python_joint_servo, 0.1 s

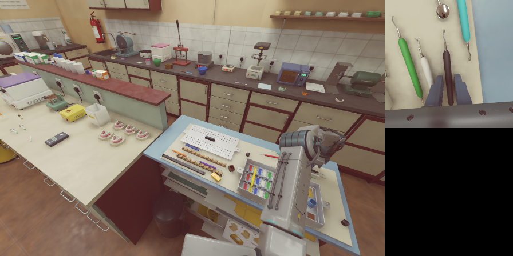R joints 15 69 -44 60 45 66 58, 611 -382 22, 0 0 -100, 91 -42 0, 19. Torso joints 553. Base. Camera 7 165 725, 75 14 -64, 18 -98 0
arm.servo_j([0.265, 1.208, -0.770, 1.047, 0.793, 1.154, 1.017])
arm.gripper.move(0.019)
torso.move(0.553)
base.move(0.000, 0.000, 0.000)

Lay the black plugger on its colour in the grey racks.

arm.servo_j([0.266, 1.211, -0.768, 1.047, 0.794, 1.151, 1.016])
arm.gripper.move(0.000)
